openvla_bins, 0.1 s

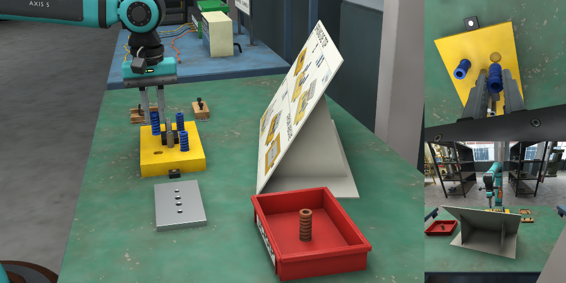R -125 -56 1064, 6 92 39, -99 11 -10, 19. Camera 465, -6 -92 -38

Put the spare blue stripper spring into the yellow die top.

128 135 131 128 128 128 0
